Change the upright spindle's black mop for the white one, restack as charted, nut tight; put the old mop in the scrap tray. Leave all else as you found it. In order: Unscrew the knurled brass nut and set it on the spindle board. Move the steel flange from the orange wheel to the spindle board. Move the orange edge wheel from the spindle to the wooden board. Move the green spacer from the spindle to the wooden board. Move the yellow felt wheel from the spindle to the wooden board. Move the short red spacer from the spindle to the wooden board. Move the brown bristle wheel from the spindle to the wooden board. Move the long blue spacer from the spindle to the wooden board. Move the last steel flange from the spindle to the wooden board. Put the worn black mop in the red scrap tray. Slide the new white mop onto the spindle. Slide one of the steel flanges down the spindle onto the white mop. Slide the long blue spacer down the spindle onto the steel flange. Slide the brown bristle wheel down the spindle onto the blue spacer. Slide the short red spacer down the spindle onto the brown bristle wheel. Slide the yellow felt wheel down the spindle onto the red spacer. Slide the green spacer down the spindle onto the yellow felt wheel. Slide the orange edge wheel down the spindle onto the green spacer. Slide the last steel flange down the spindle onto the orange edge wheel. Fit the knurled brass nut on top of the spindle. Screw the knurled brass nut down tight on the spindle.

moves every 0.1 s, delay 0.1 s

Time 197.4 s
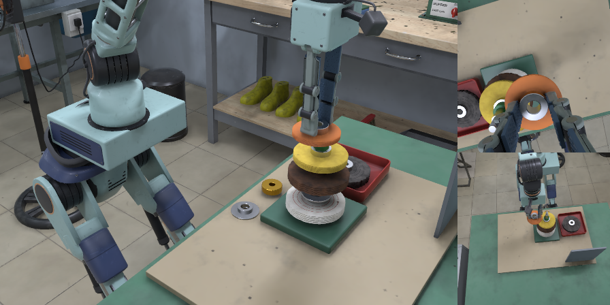C532 R535590426500600500437500422035e464538475

R511483529
R508500522
R505513515
R503517507
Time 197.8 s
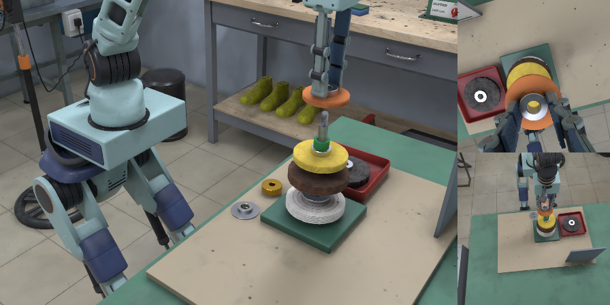C532 R539582438499600500437499422035e466535481

R501513502
R500507500
hold
hold
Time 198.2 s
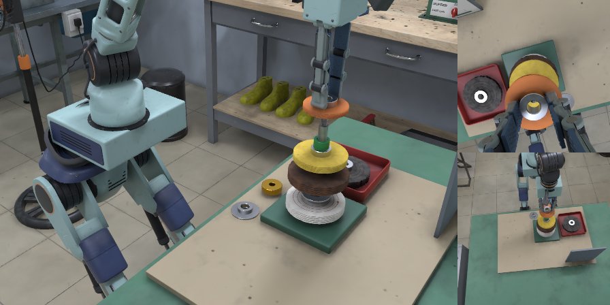C532 R540588440500600500437500422035e464534482

hold
R500504500
R500509500e496500497
R500514500
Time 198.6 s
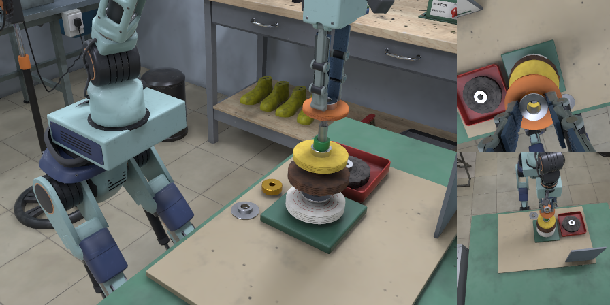C532 R540589440500600500437500422035e464534482

R500517499
R500515500
R500511500
R500505500
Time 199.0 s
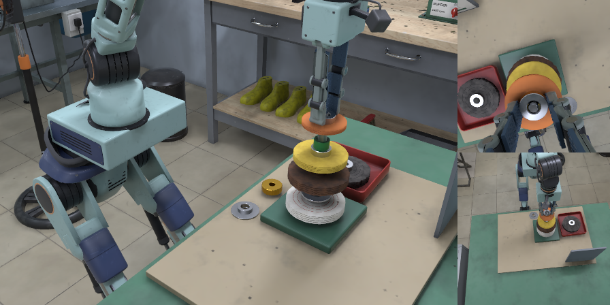C532 R540596440500600500437500422035e463533481

hold
hold
R500503500
R500507500
R500511500
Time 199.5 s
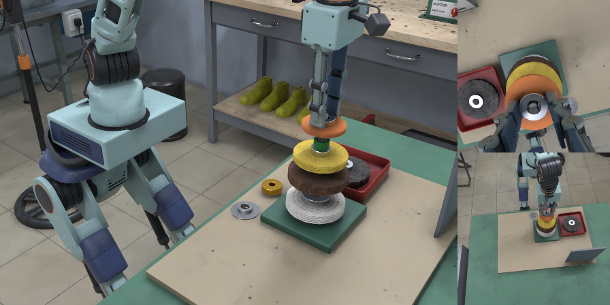C532 R540597440500600500437500422035e463533481

R500511500
R500509500
R500506500
R500504500
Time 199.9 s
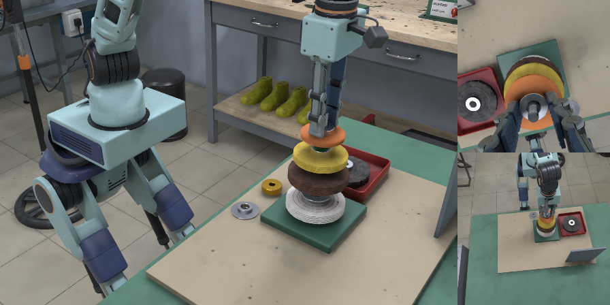C532 R540602440500600500437500422035e462533480

hold
hold
R500501500500499500515
hold
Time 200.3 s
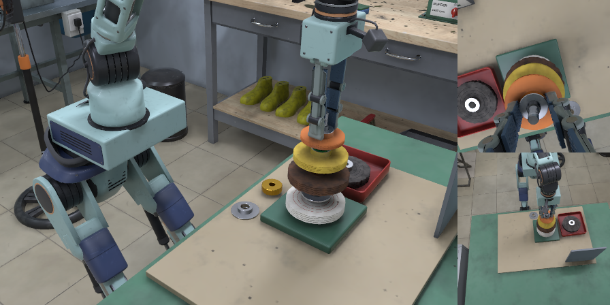C532 R540602440500600500437500422035e462533480

hold
hold
hold
hold
R500497500
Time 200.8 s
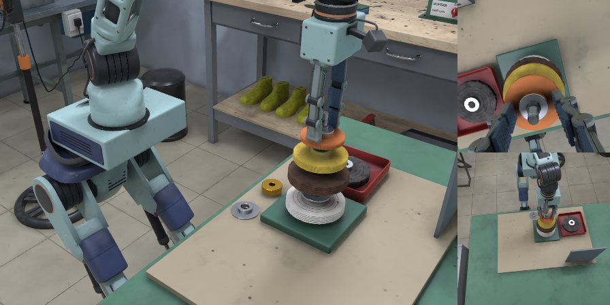C532 R540603440500600500438500422050e462533480

R500492500
R495488504
R486487511
R477492516500500500495
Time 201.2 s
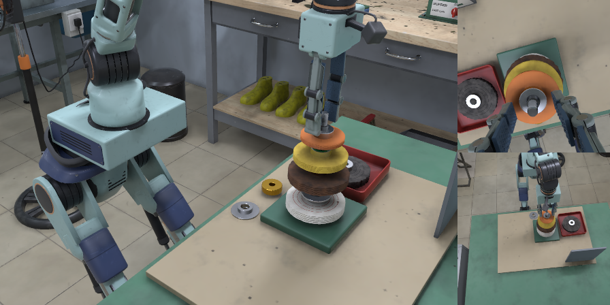C532 R538599441500600500438500422050e461533481

R471501518
R469514514
R470528508
R472538502
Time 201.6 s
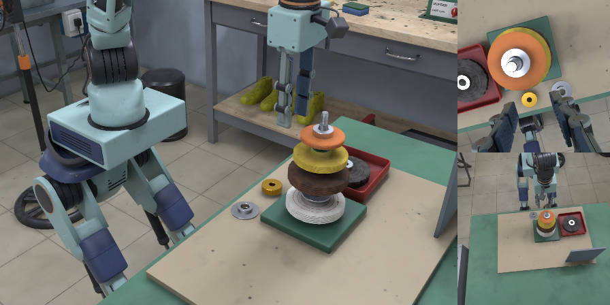C532 R526602448500600500438500422045e451525491

R474542499
R475542497e490498500
R477543496500501500500e492500495
R480542495e495502493
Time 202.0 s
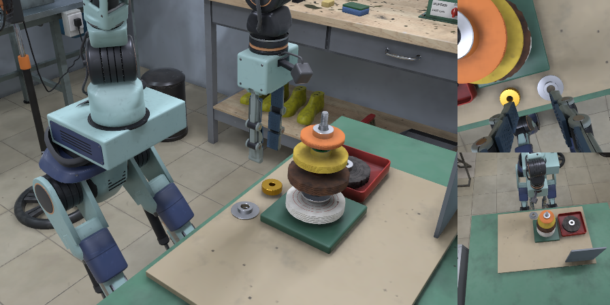C532 R514620447500600500437500422045e446522494

R483538495
R487529496
R491519497
R495510498
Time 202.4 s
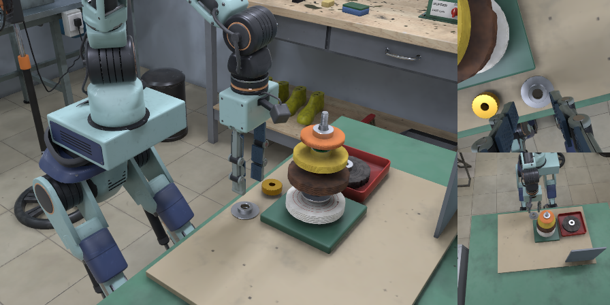C532 R508635445500600500437500422045e445524491

R499504499
hold
hold
hold
R500506500
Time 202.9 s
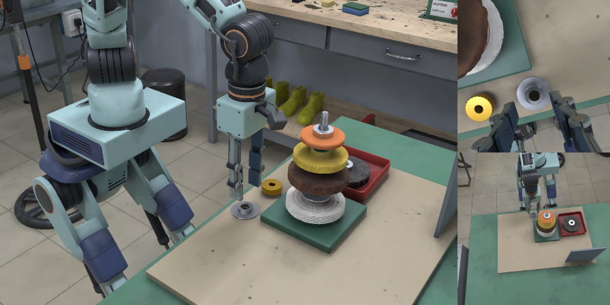C532 R507637445500600500437500422045e445524490

R500513500
R500519500
R500521500
R500518499
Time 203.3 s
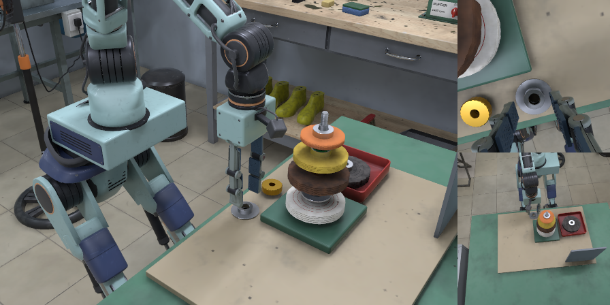C532 R507642445500600500437500422045e446525487

R500513500
R500506500
hold
R500500500
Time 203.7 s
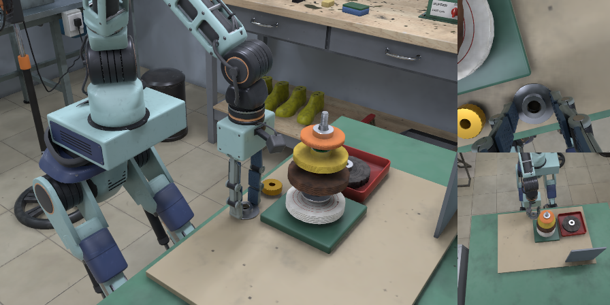C532 R507648445500600500437500422045e447527484

R500500500500500500460
R500500500500500500460
R500500500500500500460
R500500500500500500463
hold
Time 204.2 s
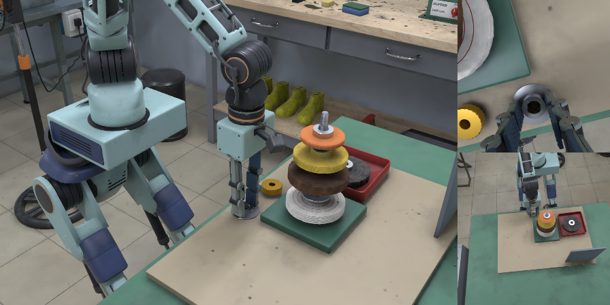C532 R507648445500600500437500422029e447527484

hold
hold
hold
R501494500
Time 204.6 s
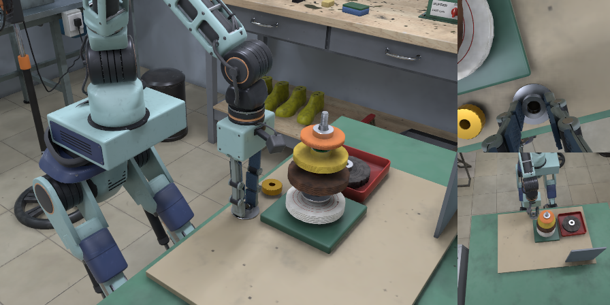C532 R507648445500600500437500422029e447527484

R502486500
R503475500
R505465499
R507456499
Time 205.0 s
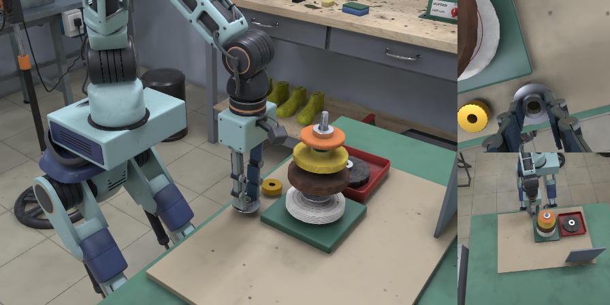C532 R508642445500600500437500422029e446525487

R508452499
R510450499
R512450498e498498506
R515451498
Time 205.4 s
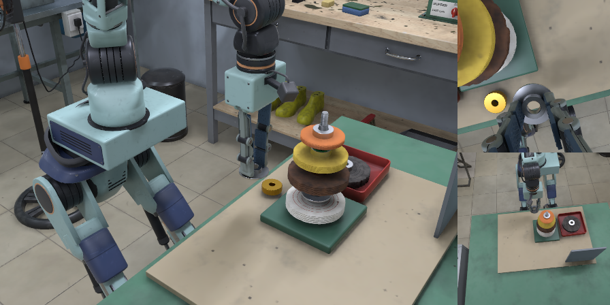C532 R511622444500600500437500422029e445522494

R517453497
R521455497
R524457496
R529461494
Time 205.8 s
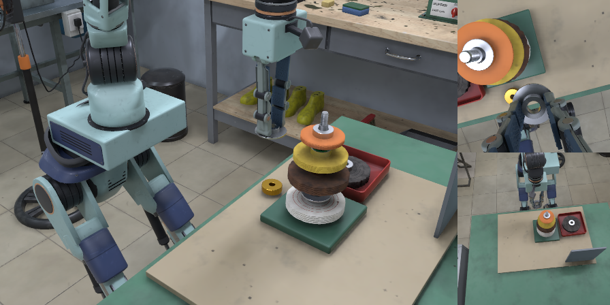C532 R519600443500600500437500422029e447523493

R533466494
R534475494
R531485495
R524501496
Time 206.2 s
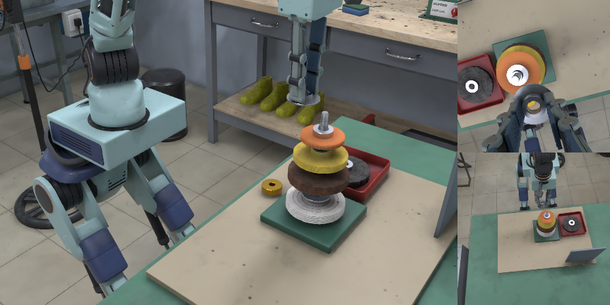C532 R532585441500600500437500422029e458529485

R517513497
R508517498
R503514499
R500507499
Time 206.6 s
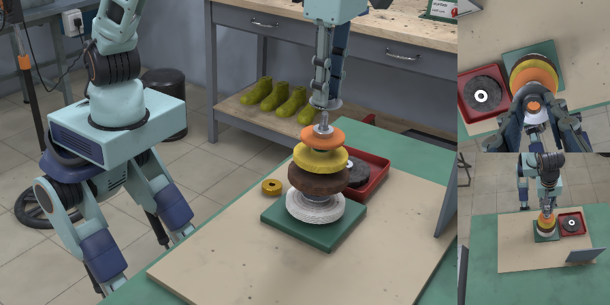C532 R540588440499600500437500422029e464534481

hold
R500500500
hold
R500501500
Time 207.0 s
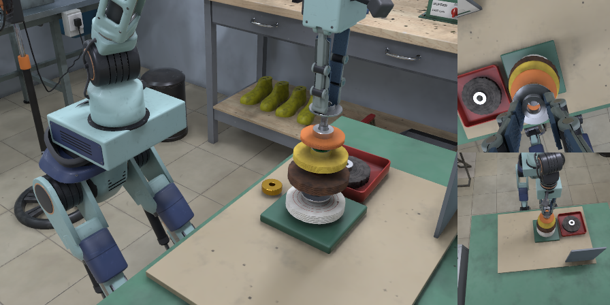C532 R540590440500600500437500422029e464534481

R500504500
R500508500
R500514500
R500517500e495500496
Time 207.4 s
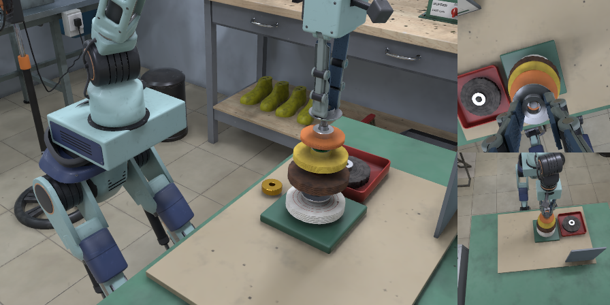C532 R540593440500600500437500422029e464534481

R500515500
R500510500
R500505501
hold
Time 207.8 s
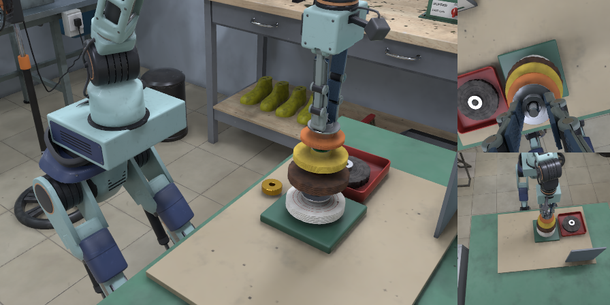C532 R540599440500600500437500422029e462534480

hold
R500501500
R500502500
hold
hold
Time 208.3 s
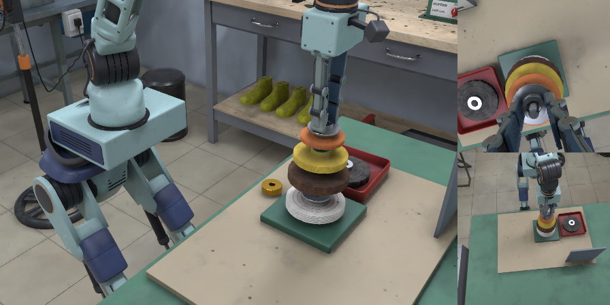C532 R540599440500600500437500422029e462534480

R500500500500500500516
hold
hold
hold
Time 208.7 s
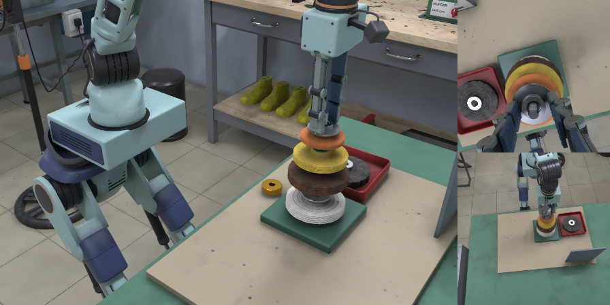C532 R540599440500600500437500422044e462534480

hold
R500495500
R498490502
R491488508
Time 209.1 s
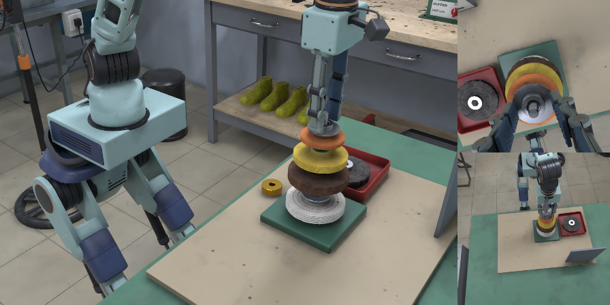C532 R540598440500600500437500422045e462534480

R483489514500499500511
R477497518
R477509521500500500500
R482525519
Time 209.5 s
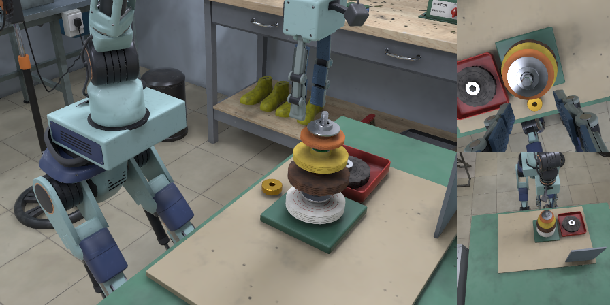C532 R532596446500600500438500422056e456528486

R487537517
R490544514
R490546514
R490546514
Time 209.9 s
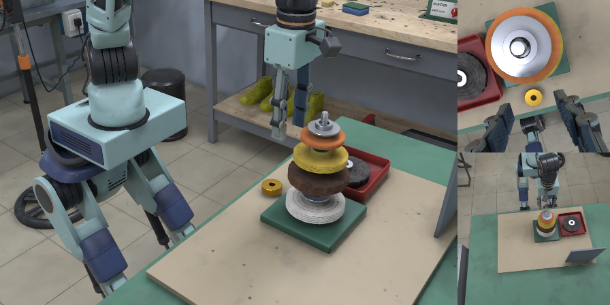C532 R526612453500600500437500422056e450524493

R491546513e499501497
R492542512e500502494
R493535510
R495525508
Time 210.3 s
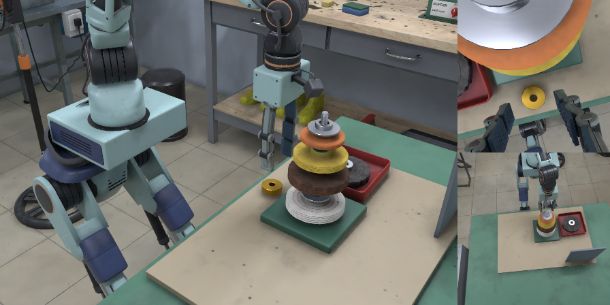C532 R522631459500600500437500422056e450524492

R497515505
R498507503
hold
hold
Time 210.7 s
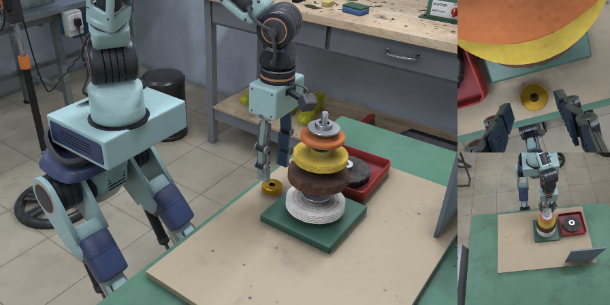C532 R521637461500600500438500422056e451524491

hold
R500506499
R500514499
R500520500
R500521500
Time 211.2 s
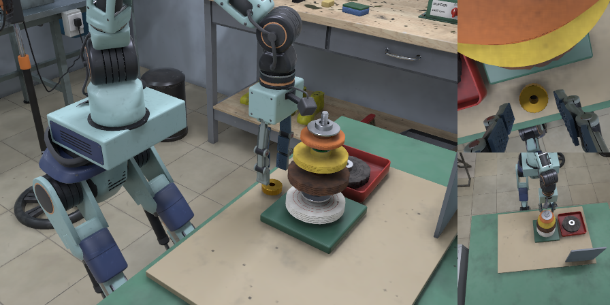C532 R521640461500600500437500422056e451525490

R500518500
R500513500
R500507500
hold
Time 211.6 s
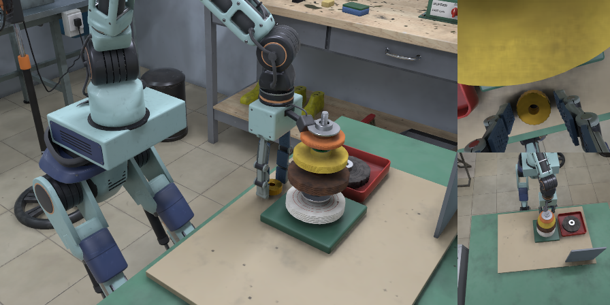C532 R521648461500600500437500422056e454527486

hold
R500499500500500500460
R500499500500500500460
R500500500500500500460
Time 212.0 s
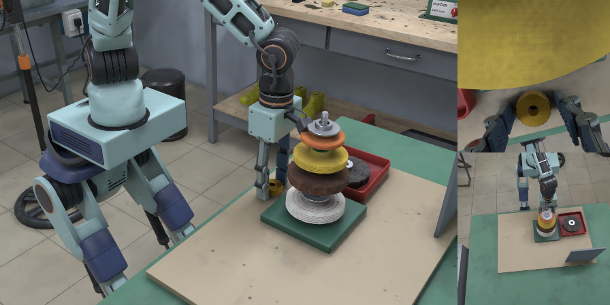C532 R521648461500600500438500422055e454527486

R500500500500500500460
R500500500500500500490
R500500500500500500490
R500500500500500500490
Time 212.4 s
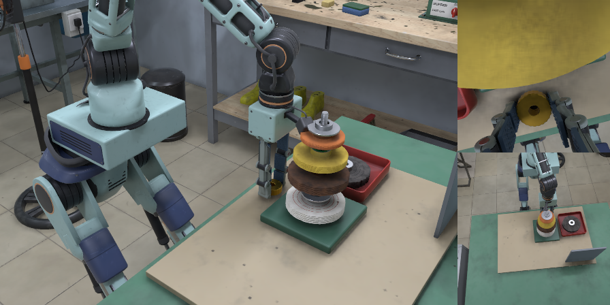C532 R521648461500600500437500422040e454527486

hold
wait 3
R500494500500499500500
R501485499500498500500
R502470497500495500500
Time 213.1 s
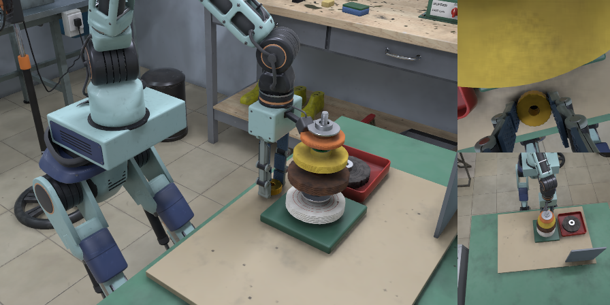C532 R521647461500600500438500422040e454527487

R503458495500492500500
R505450495500491500500
R506446494500490500500e491495510
R507446493500489500500e493497506
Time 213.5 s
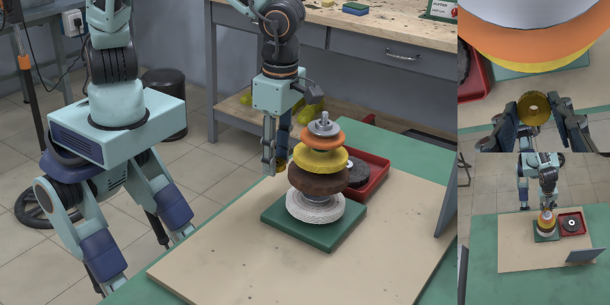C532 R523631459500600500446500416040e450524492

R508447491500488500500e498499502
R510447488500487500500e502501496
R512448485500486501500
R516451482500484500500
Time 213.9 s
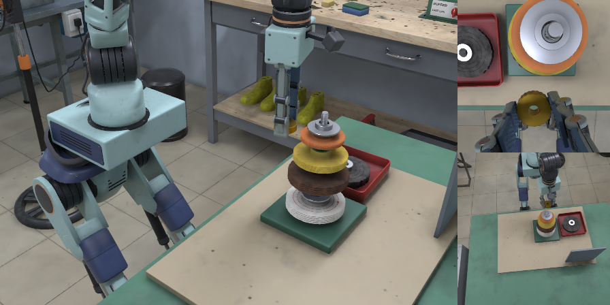C532 R526607455500600500462500407040e448523493

R519456480500483500500
R520464477499483500500
R520473477499484500500
R516486482500487500500
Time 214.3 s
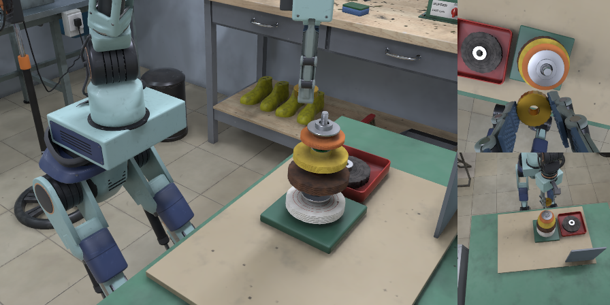C532 R534587447500600500486500401040e455529485

R511496487500490500500
R507506491499494500500
R505513495
R504516497
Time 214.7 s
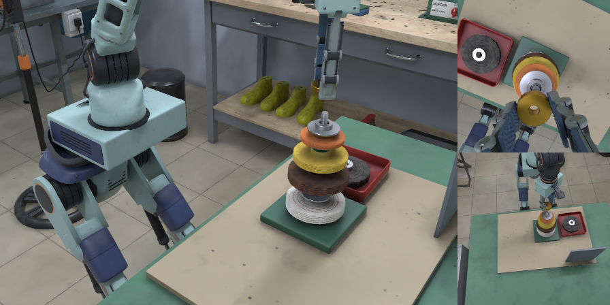C532 R539584441500600500502500400040e463534479

R502515498
R500509499
hold
hold
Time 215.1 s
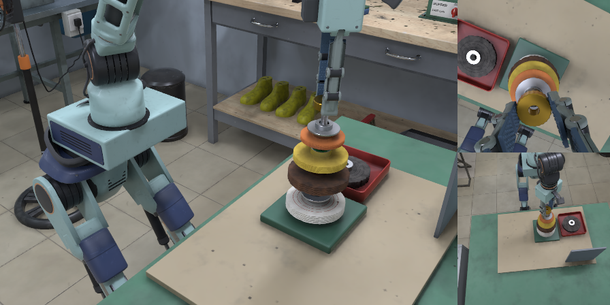C532 R540591440500600500502500400040e462535478

hold
R501502500
R500505500
R500507500
